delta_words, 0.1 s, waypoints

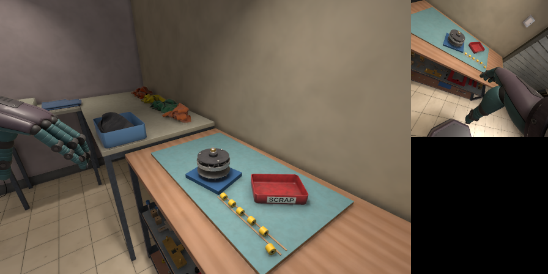R -284 183 313, 0 100 0, 92 0 40, 96, tips 15 -12 123, 21 106 124, 4 106 125, -13 107 122, -28 104 102. Base. Camera 502, -1 41 91, 100 3 0

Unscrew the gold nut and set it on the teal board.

R away 3 tipaway 0 B522559500
